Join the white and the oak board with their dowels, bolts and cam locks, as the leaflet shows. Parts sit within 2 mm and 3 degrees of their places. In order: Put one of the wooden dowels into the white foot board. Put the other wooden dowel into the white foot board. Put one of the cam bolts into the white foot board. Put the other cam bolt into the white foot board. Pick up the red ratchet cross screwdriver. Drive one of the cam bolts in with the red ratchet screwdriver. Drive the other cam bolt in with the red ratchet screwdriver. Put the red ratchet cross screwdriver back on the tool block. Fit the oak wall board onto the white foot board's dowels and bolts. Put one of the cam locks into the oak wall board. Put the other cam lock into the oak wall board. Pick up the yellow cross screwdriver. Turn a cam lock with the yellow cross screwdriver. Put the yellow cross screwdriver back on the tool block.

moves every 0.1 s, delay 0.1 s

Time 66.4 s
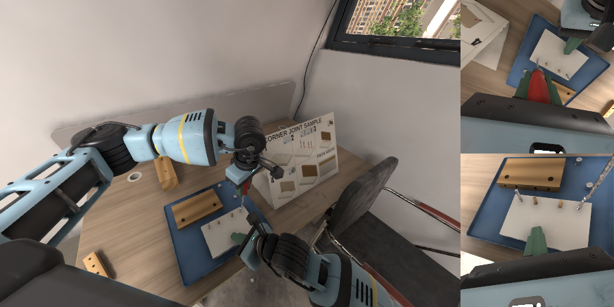C541 R503636305442569544560499580000e599609239 L511604325499600502437501422027e435552317

L498514500499443500500
L497514501499443500500
L497514501499442501500
L498514500499441501500
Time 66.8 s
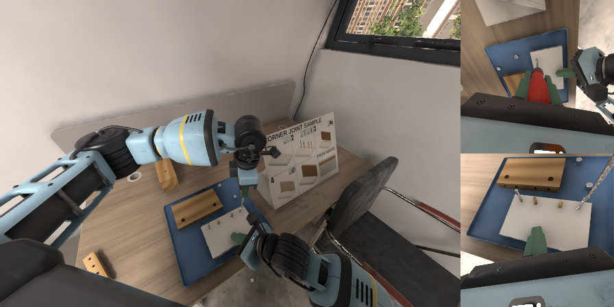C541 R503636305442569544560499580000e599609239 L511604325499600500518500402027e435555316

L499514500499443501500
L498514500499443501500
L498514500499442501500e499509498
L498514501499442501500e498508498
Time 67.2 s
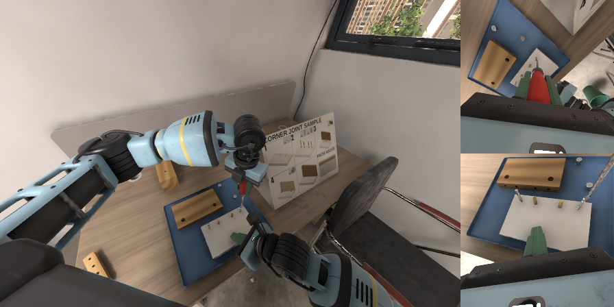C541 R503636305442569544560499580000e599609239 L511604325500600499587499451027e435558316

L499514501499442501500
L499514500499442500500
L499514500499442500500
L498514501499443501500
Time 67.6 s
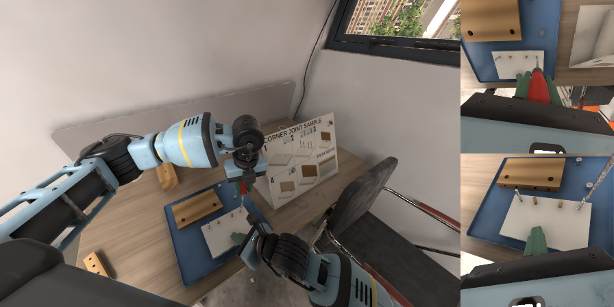C541 R503636305442569544560499580000e599609239 L511604325502600499593498536027e434560315

L498514501499442501500
L499514501499446501500
L499514501499466501500
L498514501
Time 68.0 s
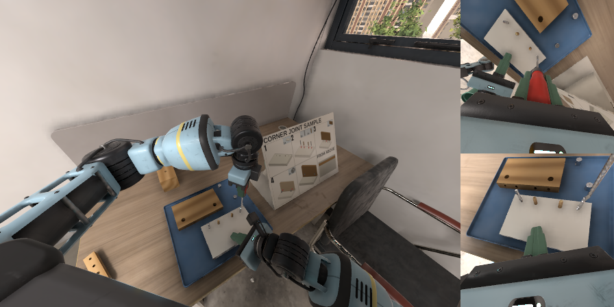C541 R503636305442569544560499580000e599609239 L511604325503600500535499594027e434563315

L498514501499498501500
hold
L498514501499504501500
L498514501499524502500
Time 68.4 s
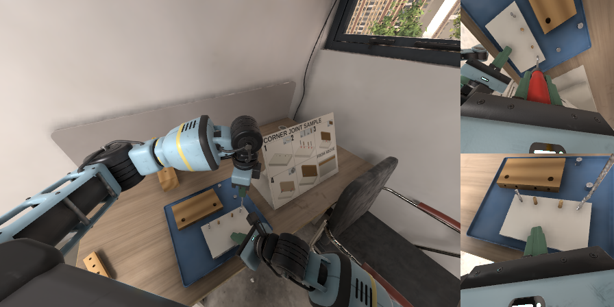C541 R504636305442569544560499580000e599609239 L512604325504600500525499597027e434564315

L498514500499546502500
L498514500500555502500
L498514501500558502500
L499511501500559502500
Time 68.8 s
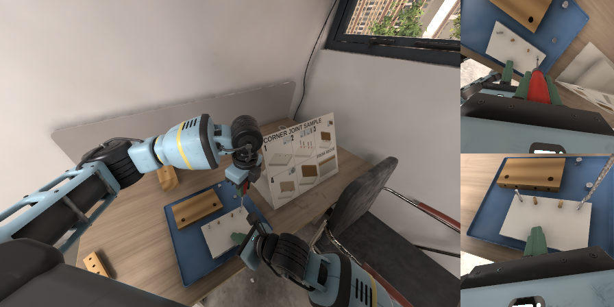C541 R503636305442569544560499580000e599609239 L511605324502600499573499569027e434562315

L499502501500557501500
L500499501501557500500
L500499502501557500500
L500500502500557500500
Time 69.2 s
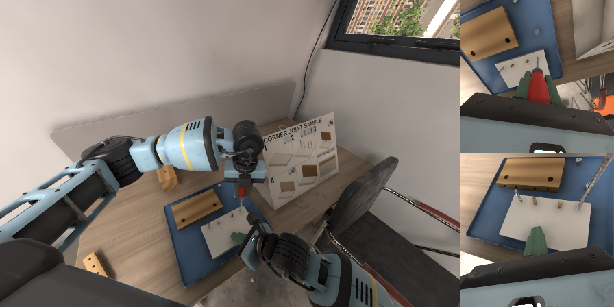C541 R503636305442569544560499580000e599609239 L511608324500600497599500487027e435560315

L500500502500558500500
L500501502501557500500
L500501502501557500500
L500501502501557500500
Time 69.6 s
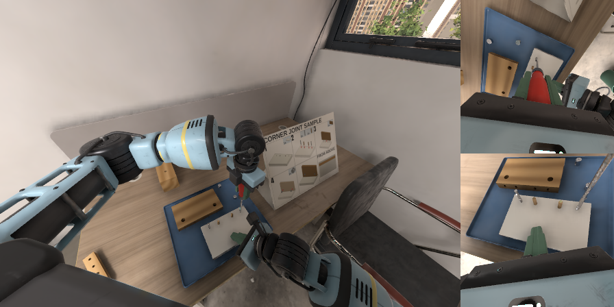C541 R503636305442569544560499580000e599609239 L510608324498600498554500416027e435558315

L500501502501557500500
L500501502501557500500
L501500502501557500500
L501500503501557500500
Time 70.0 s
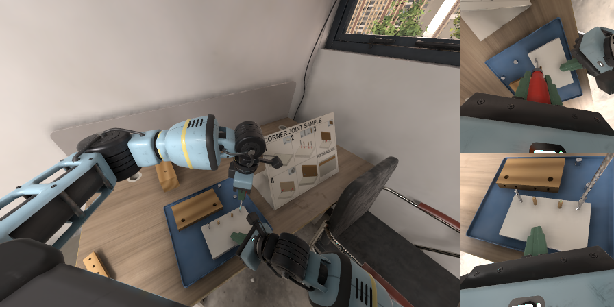C541 R503636305442569544560499580000e599609239 L510608324498600500470499405027e435556316

L501500502501557500500
L502501502501558499500
L503501502501558499500e496493501
L502500501500558499500
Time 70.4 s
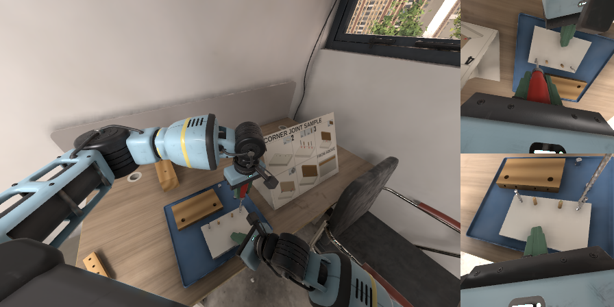C541 R504636305442569544560499580000e599609239 L510608325498600502408499461027e434554316

L502500500500557499500
L502500500499558499500
L502500499499558500500
L502500499499558500500
